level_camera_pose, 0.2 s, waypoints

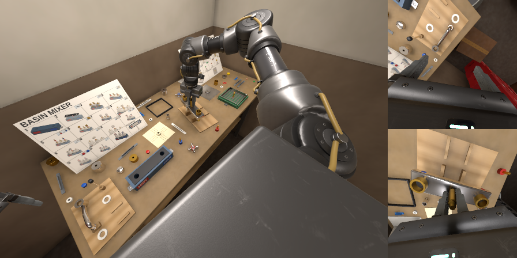R -14 505 580, 0 100 0, 89 0 -46, 17. L -456 410 -2, 0 100 0, -25 0 -97, 110. Base. Camera 643, 0 79 61, 100 0 0
R497626395500600500589500454017 L386603250500600500475500403110 B500500500

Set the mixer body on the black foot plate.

R490624385500600500581500442009 L386603249
